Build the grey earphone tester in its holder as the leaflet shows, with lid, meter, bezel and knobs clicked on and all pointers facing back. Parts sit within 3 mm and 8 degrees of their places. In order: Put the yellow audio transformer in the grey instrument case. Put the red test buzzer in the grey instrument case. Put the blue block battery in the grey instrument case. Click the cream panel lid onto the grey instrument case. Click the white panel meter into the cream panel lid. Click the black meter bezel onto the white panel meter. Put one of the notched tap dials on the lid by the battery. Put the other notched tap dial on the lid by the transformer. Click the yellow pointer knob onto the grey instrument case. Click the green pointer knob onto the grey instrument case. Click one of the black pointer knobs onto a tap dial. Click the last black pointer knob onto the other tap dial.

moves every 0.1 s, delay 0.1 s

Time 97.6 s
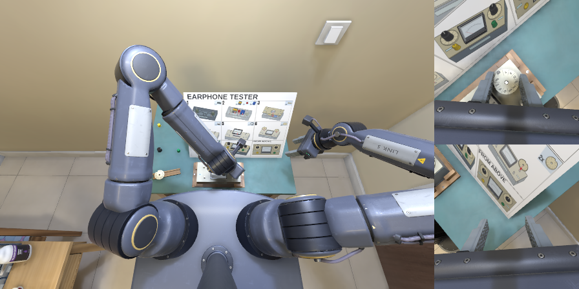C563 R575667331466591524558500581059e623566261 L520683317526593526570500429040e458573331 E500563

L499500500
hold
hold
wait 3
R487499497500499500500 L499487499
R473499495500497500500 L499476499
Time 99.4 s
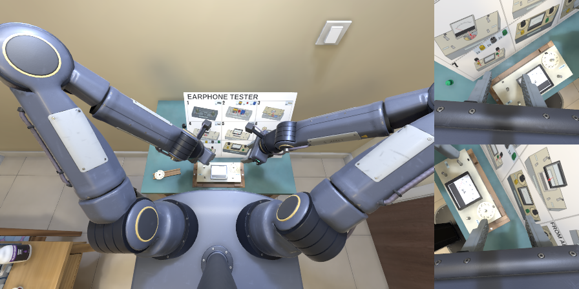C563 R527667324462591517540500592059e601557300 L489664325523592530579500438047e426549309 E500563

R446503491500494501500 L448491511501494500500
R445504491500493501500 L447493512501494500500
R445505491500493501500e458525540 L446494512501494500500
R444506491500493500500e454525537 L446495513501494500500
R448508492500494500500 L449497511501494500500
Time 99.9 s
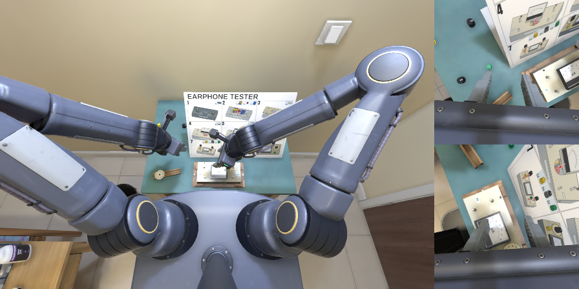C563 R498669320460591512528500596056e582567322 L462660331521592534585500447047e416540287 E500563

R450508492500494501500 L451498511501494500500
R451508492500494501500 L452498511501495500500
R451508492500494501500 L452499510501495500500
R450508492501494501500e454519511 L451499510501495500500
R450508491501494501500 L452500510501495499500
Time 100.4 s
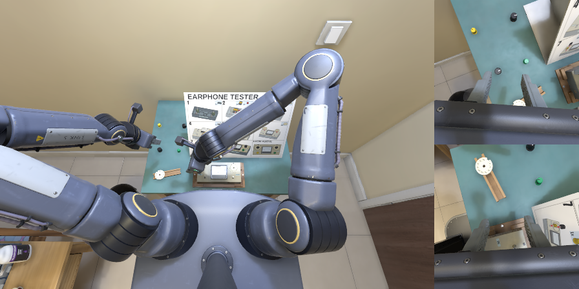C563 R472674316459591507518501598056e557577334 L436659338518591537590500456047e405542275 E500563

R448509491500493501500 L457499509500495499500
R450509492500493502500 L468500506500496500500
R457507493500494502500 L481499504
R469504494501496501500 L493499501
R482502496
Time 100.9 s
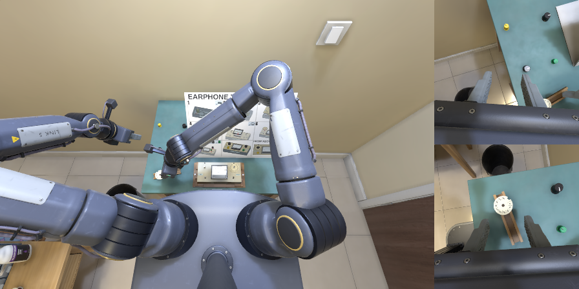C563 R447679312457590502506501600056e535586335 L417660342516591539593500463047e395548268 E500563

hold
R499500500500500501500
R501499500
hold
hold
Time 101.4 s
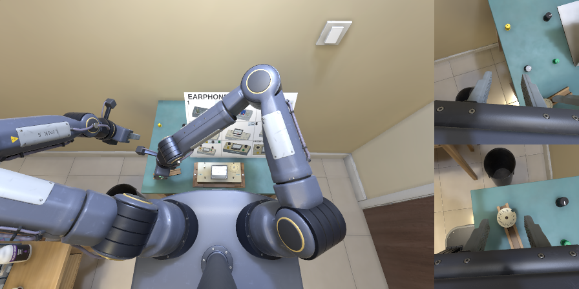C563 R442679311456590502505500600056e530587335 L417659342516591539593500463047e395548268 E500563

hold
R503499499 L502499499
Re504503502
hold
hold
hold
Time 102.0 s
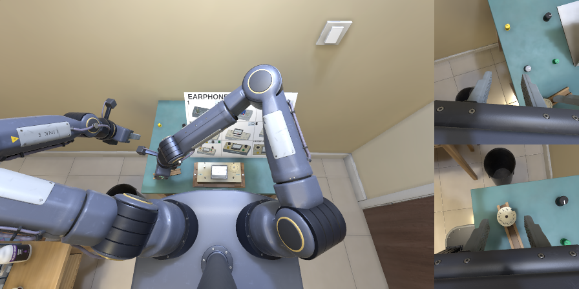C563 R442679311456590502505500600056e531588335 L417659342516591539593500463047e395548268 E500563

R497509499
R494519499
R493524499
R494522499
R495519499
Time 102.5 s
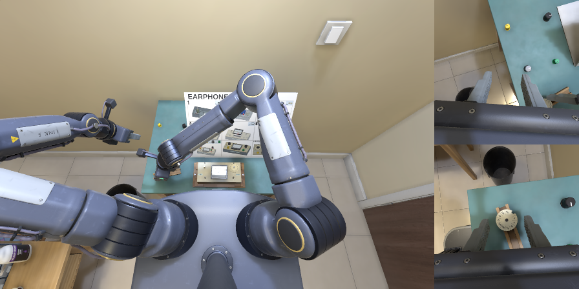C563 R440686311456590502505500600056e528592335 L417659342516591539593500463047e395548268 E500563

R496514499
R498507499
hold
hold
R501499500500500500460
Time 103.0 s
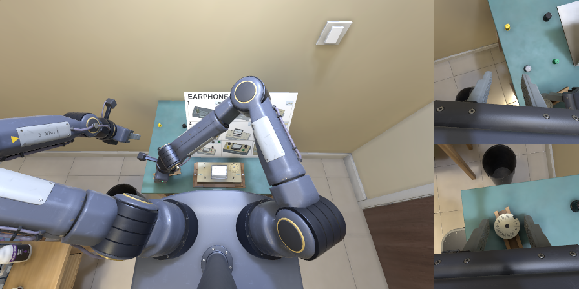C563 R438692311456590502505500600056e525597335 L417659342516591539593500463047e395548268 E500563

R501499500500500500460
R501499499500500500460
hold
R501499499500500500460
R501500499500500500490
